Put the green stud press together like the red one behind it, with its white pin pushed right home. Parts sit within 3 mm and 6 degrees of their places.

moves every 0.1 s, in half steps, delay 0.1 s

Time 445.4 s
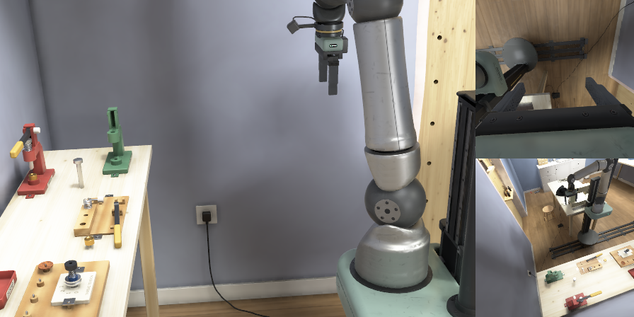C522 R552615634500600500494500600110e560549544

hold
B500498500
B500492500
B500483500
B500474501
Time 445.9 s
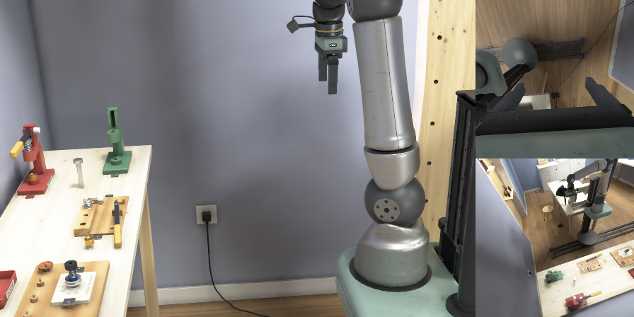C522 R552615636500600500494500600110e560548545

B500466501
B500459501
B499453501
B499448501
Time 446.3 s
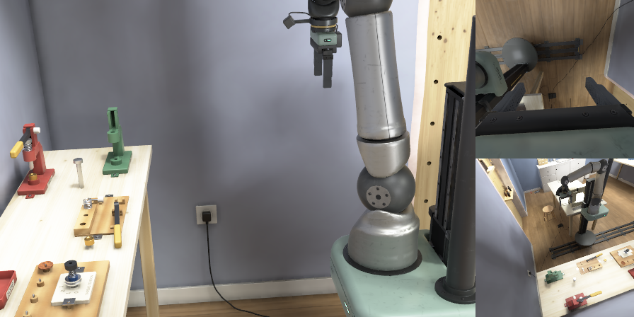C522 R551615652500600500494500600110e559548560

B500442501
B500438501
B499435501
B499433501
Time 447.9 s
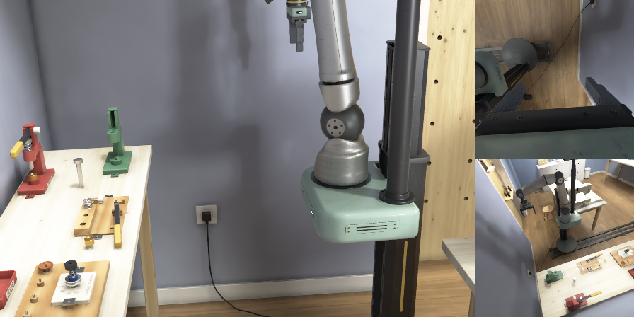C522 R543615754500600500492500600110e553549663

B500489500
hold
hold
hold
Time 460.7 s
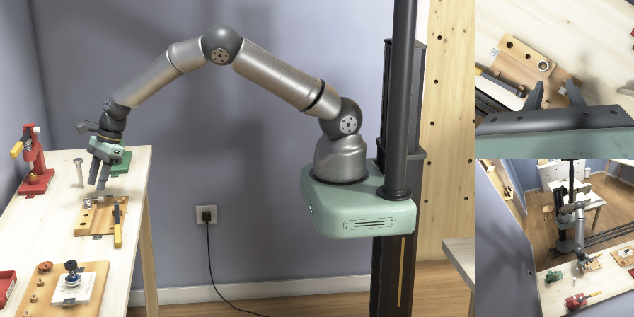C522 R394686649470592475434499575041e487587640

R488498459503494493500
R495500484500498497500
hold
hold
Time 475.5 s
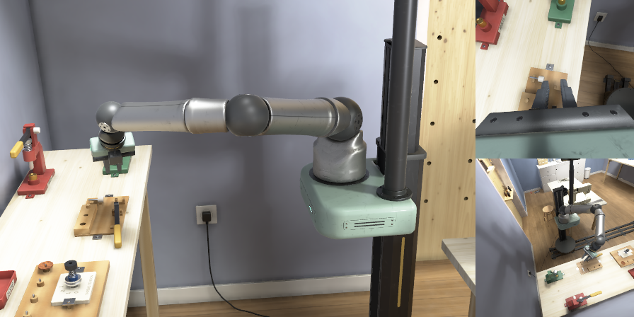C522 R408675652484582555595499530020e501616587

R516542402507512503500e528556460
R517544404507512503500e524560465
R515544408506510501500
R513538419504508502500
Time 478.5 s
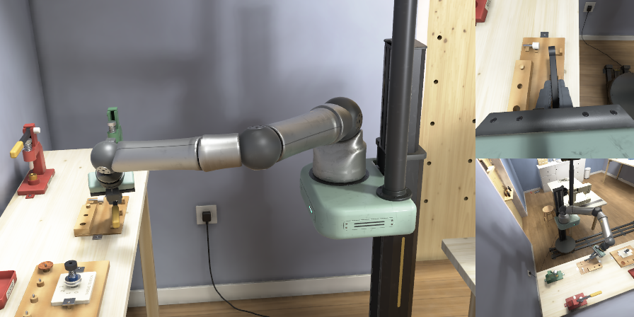C522 R411685634489578561598500518012e507631578

R484440588494498499500
R484442588494498499500
R483446589494498499500
R484450591494498499500e465462550
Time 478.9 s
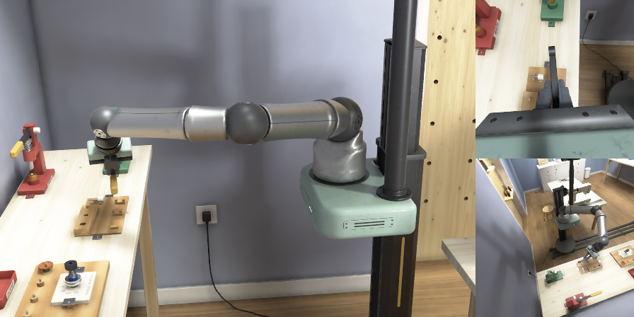C522 R408673653489581558598500520012e500620586

R482454592494496499500e464468553
R482456592493496500500
R483460596492498499500
R482466597493498497500
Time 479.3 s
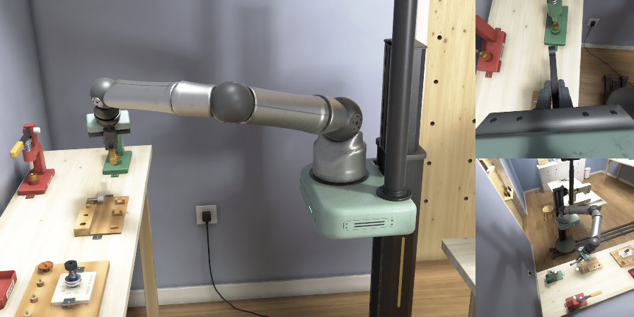C522 R404663674488584553598500522012e492611598

R482470597494498499500
R483470596493496500500e465484577
R485478595493496500500e467490578
R486490589494498499500
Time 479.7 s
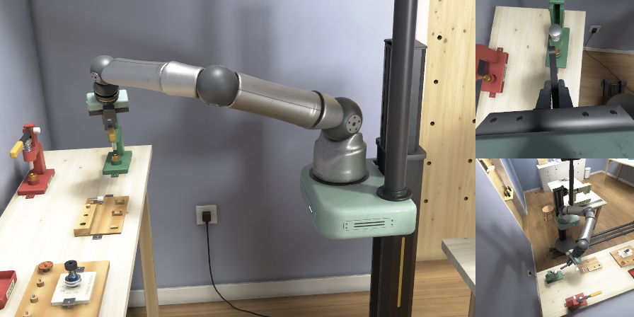C522 R400656696488587548597500524012e484606616

R492500570
R495508548
R498508521
hold
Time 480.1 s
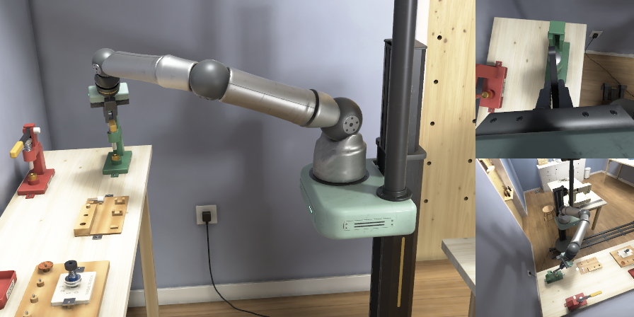C522 R398657709488588547597500525012e479606629

hold
hold
hold
R501500502
R501502504
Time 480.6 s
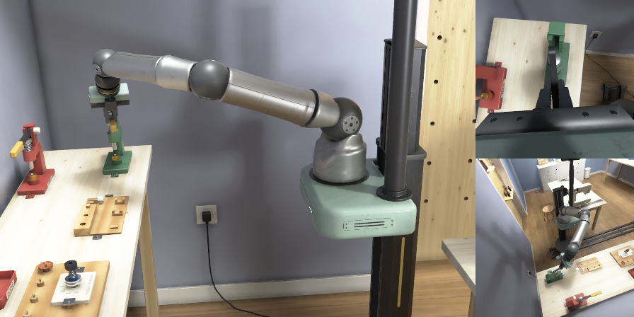C522 R399657710488587547597500525012e479606629

R501504509
R501504509
R501504509
R503504508
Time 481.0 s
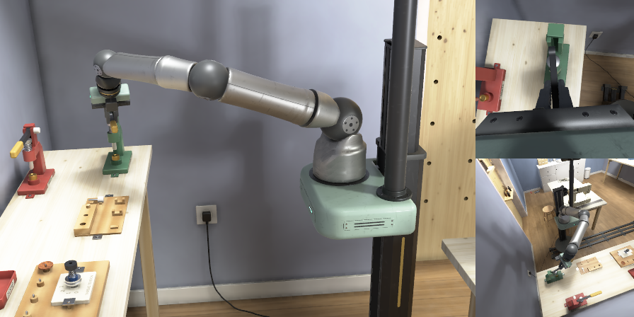C522 R399658711488587547597500525012e479606630

R506502505
R507498503
R504498499
R503500500
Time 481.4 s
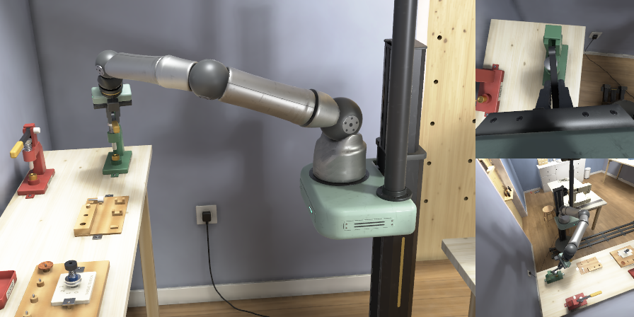C522 R400659713488587547597500525012e479606630

R502500503
R498498504500504500500
R494498505500510500500
R492500506500512500500
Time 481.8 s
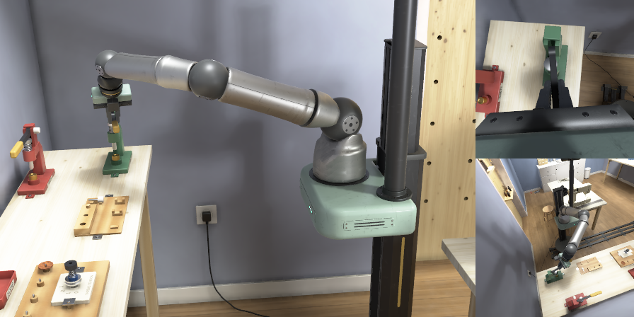C522 R399659713489587547597500523012e479606630

R494500505498512501500
R494500505498512501500
R492500506500514503500
R492500506501512502500
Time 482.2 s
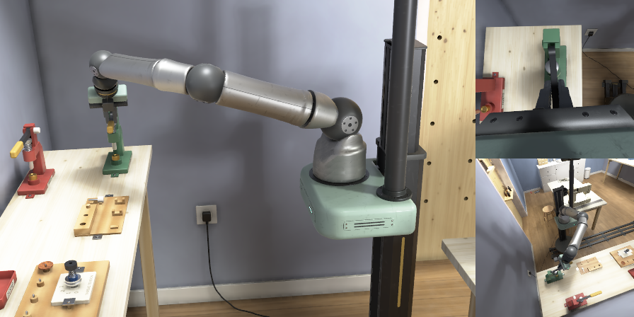C522 R398659714493588548599501513012e477609634

R496500508
R497502510503504500500
R497500510503504500500
R497500510503504500500
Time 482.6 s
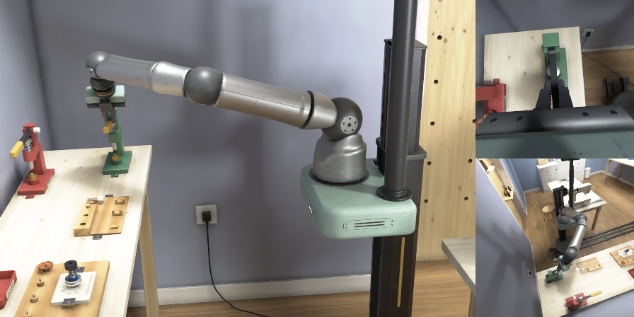C522 R397659716495587550600501507012e475612637

R498500511503504500500
R497504507508502501500
R498506504513500501500
R500502503510500500500
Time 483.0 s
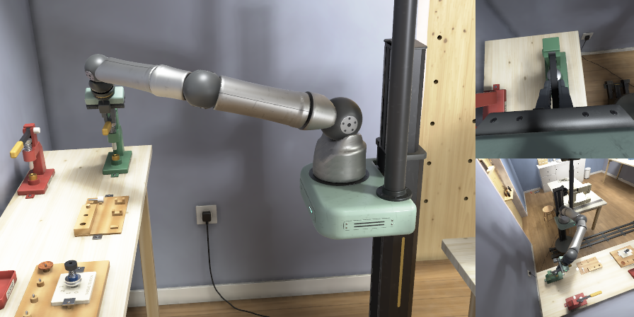C522 R396660718496584554600502506012e474614637

hold
hold
R501500502501500502512
hold
hold
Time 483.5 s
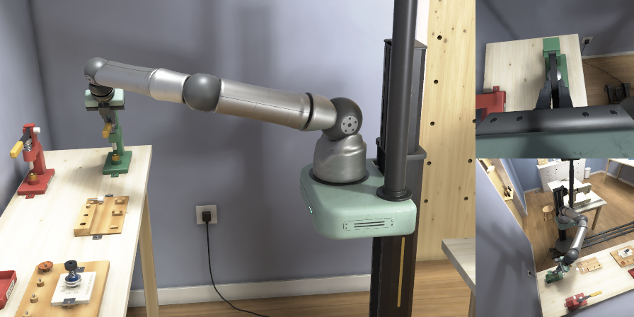C522 R396660718495582557600502506012e474615635

hold
hold
hold
R498494494
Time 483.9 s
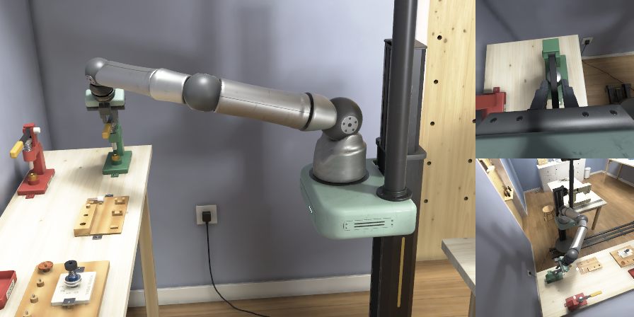C522 R396660719495582557600502505024e474615635

R500478483
R509462471499496498500e511482475
R528456460498486497500
R544462451495474494500
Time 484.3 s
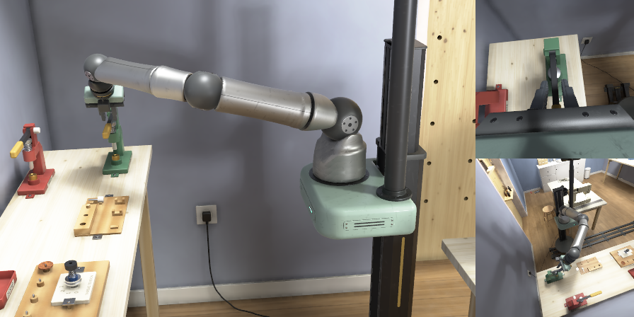C522 R397656715495582557600502507024e475613632

R560472447493462490500
R563490444492454489500
R547512442491452487500
R521530440491450487500
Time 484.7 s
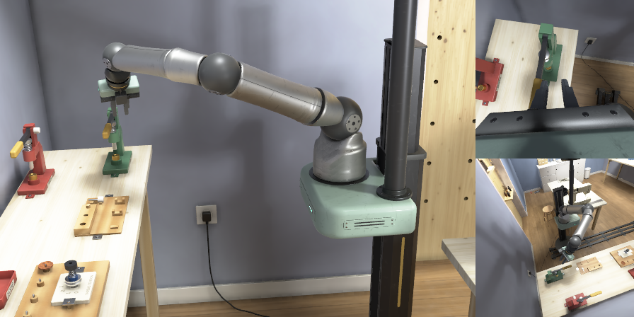C522 R409650703485585550594497534024e488597617

R503542439491450487500e530466493
R493548436491450487500e517478503
R483556436491450487500e507482513
R477560438489450488500e497488520
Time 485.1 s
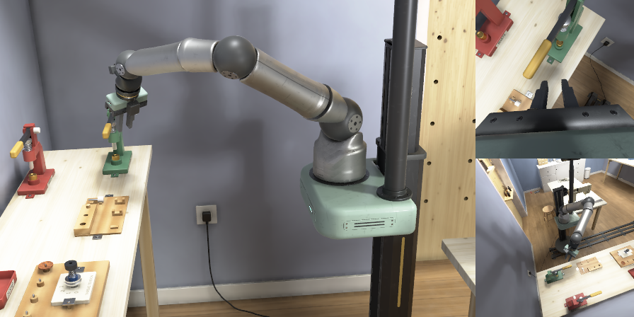C522 R411659689477590536574492567024e495588615

R473564436489450488500
R472564434489450488500
R475564434489450488500
R475564434490450490500
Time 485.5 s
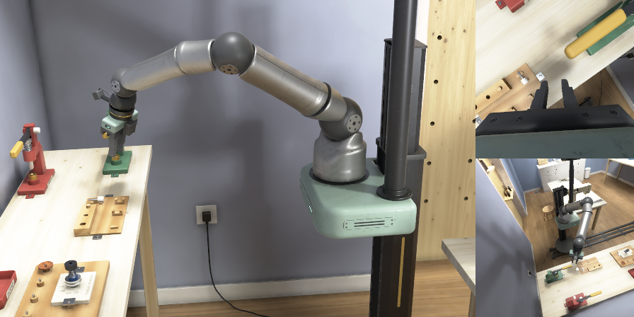C522 R405673675475595519542493591024e493587620

R476562436490452490500
R479556444490456490500
R484544457493466493500
R489530471495476496500e485522506
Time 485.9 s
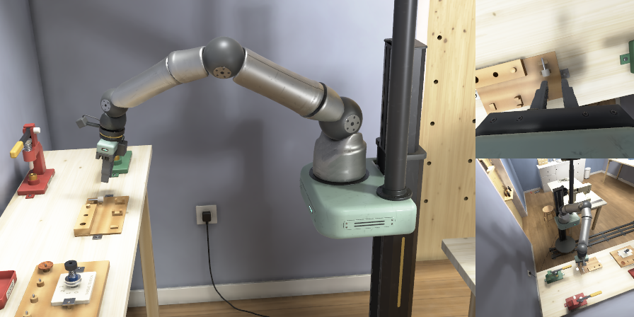C522 R400686661479598503506498600024e488592625

R495514484498488497500e493514500
Re497504500
hold
hold
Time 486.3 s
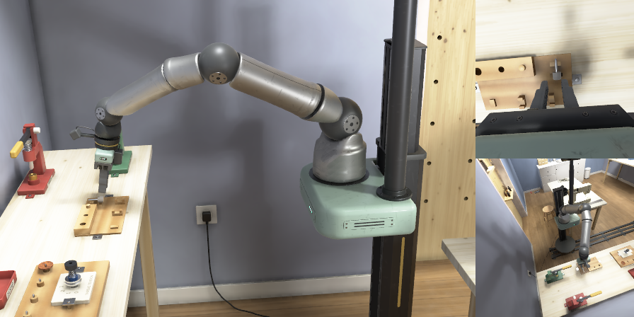C522 R398690657482598499495500600024e486595626

hold
hold
R498514504
R495526506
R495532506
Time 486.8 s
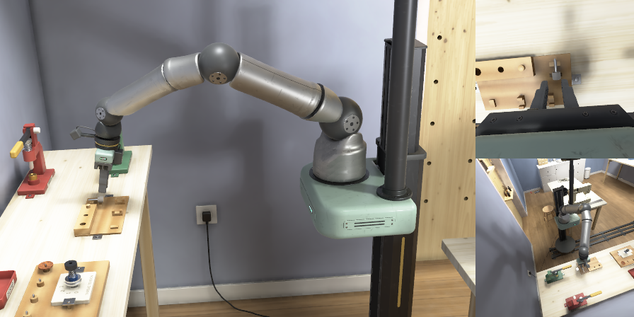C522 R398691657481598499495500600024e485595626

R494530502
R494526499
R497522500
hold
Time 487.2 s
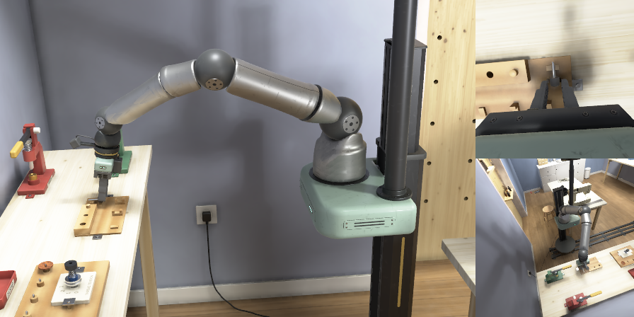C522 R397698658482598499495500600024e483599627

R500502500
R500500500500500500486
hold
hold
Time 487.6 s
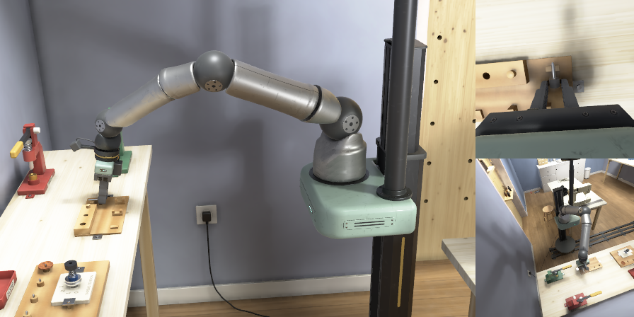C522 R397699658482598499495500600022e482600628

hold
R500498500
R504482505
R509464513
R527460537
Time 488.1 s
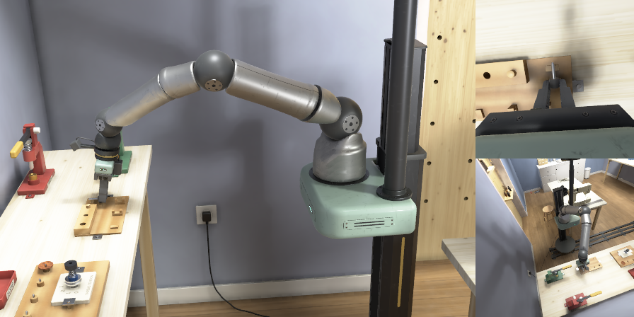C522 R397698659482598499495500600016e483599628

R546464560e521456519
R557466575e523454525
R558466577
R556466578
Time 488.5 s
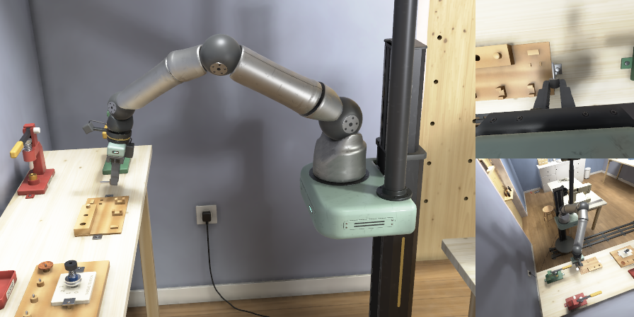C522 R408689672481598499495500600016e489587634

R555464579
R549464581
R542462586
R530460589500500497500e507486540
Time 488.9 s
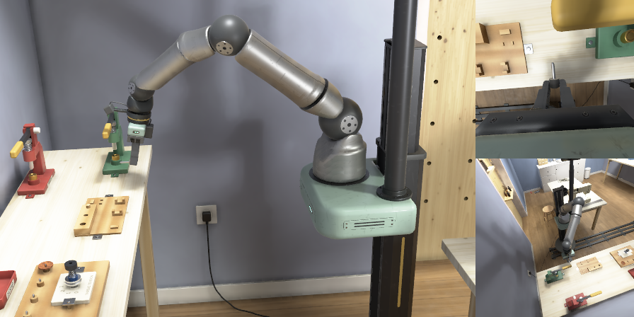C522 R418681688481598499495500600016e493580641

R518458590e499496540
R504458591e494504546
R495456592e489510553
R484458591e484518556
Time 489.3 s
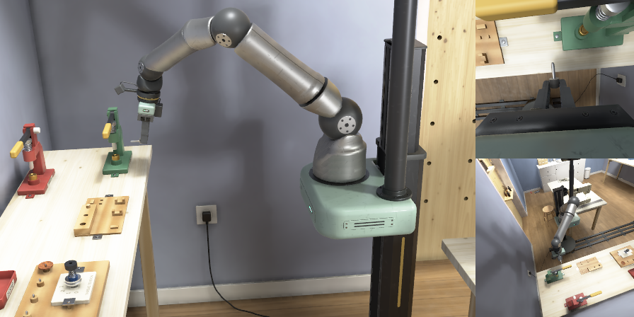C522 R422672708482598499495500600016e493578651

R477458588e482526560
R471460583e480534561
R466464572
R460478544
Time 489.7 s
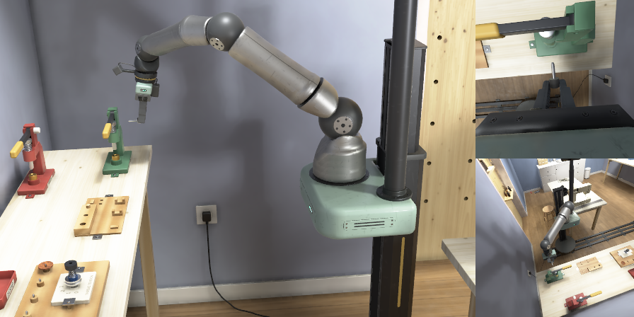C522 R418663728483599499495500600016e489584664

R460492517500498500500
R474500502
hold
hold
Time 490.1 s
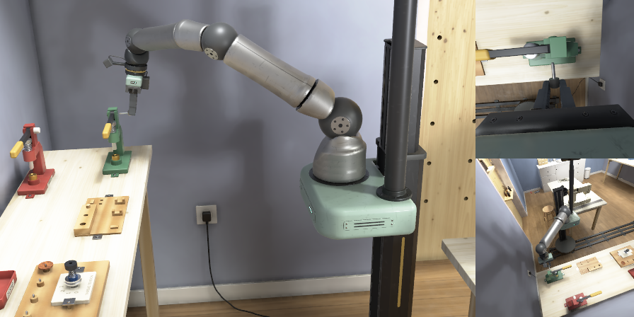C522 R410660734483599499494500600016e485591672

hold
hold
R498500501
R495502504
R492504503500502497500
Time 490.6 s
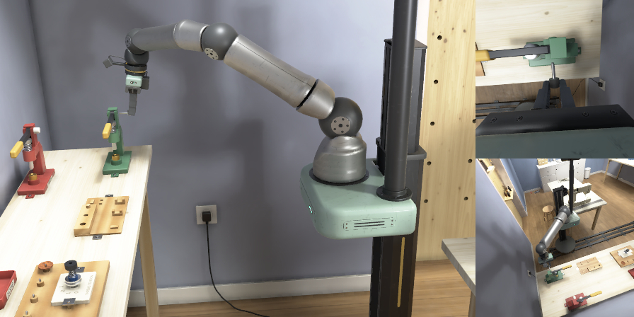C522 R410660734483599499494500600016e485592672

R492502503
R492500503
R494502502
R492502499
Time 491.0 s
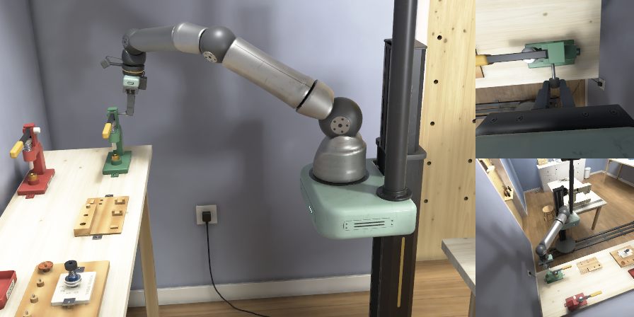C522 R409660734484599499495500600016e484594673

R492500499
R490500500
R490500500
R489500498
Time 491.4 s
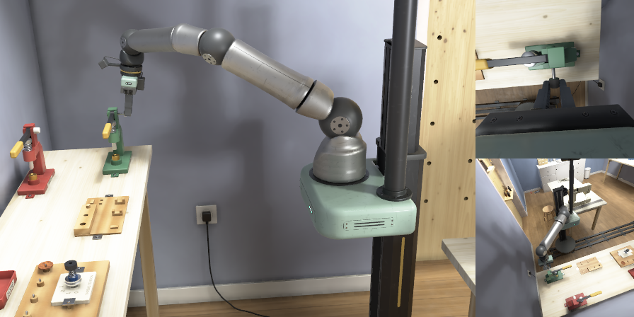C522 R407660734484599499495500600016e483595674

R489500498
R490500500
R490500500
R490500500
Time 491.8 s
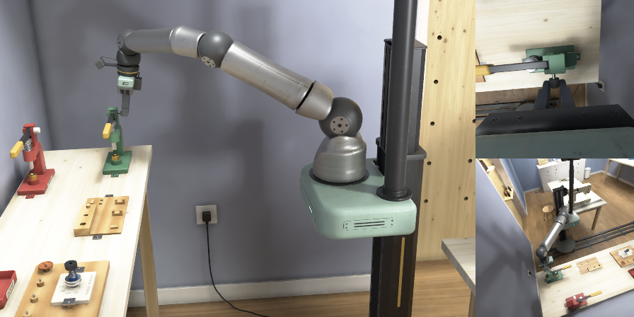C522 R404660734484599499495500600016e483597676

R490500500
R490500500
R490500500
R492500499
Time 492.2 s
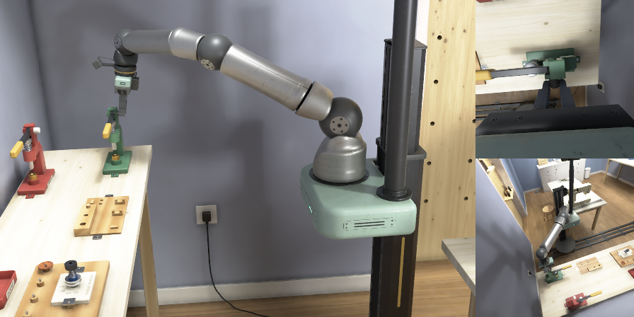C522 R402660734484599499495500600016e482600677

hold
R500500500500500500500
R499500498
hold
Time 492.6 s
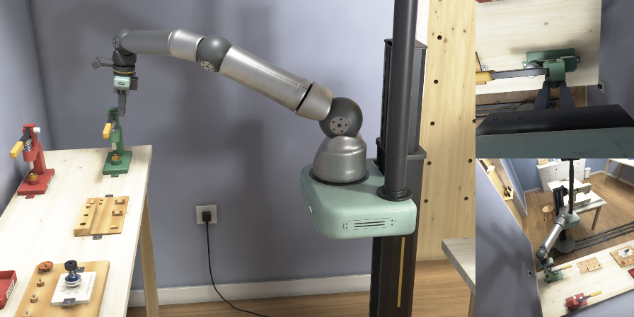C522 R402660734485599499495500600016e482600678

hold
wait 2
R498500501500500503510
R499500498500500503505
hold
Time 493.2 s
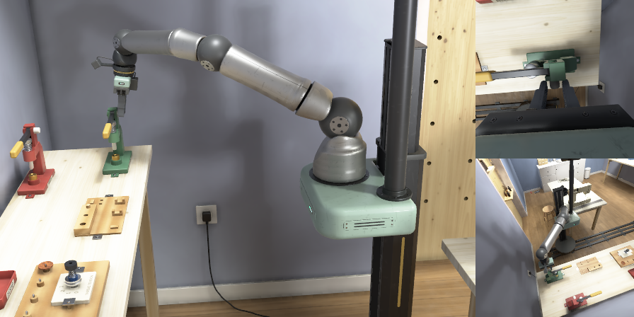C522 R402660734484599499495500600026e482600678

R500500500
R501500502500500500509
R511500502
R526500501500500500537
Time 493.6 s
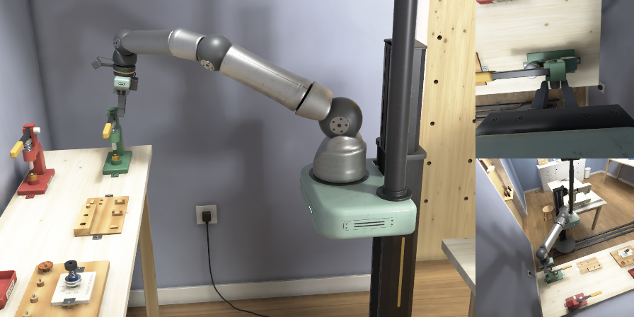C522 R402660734484599499495500600031e482600677

R541488502
R552472504
R552460504
R548454502
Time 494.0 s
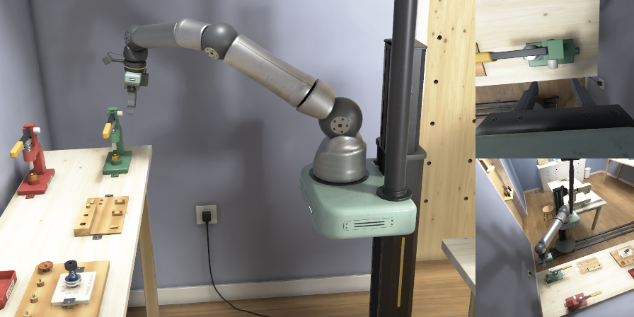C522 R412656734483599499495500600060e486591673

R538460502
R528470502
R516484501
hold
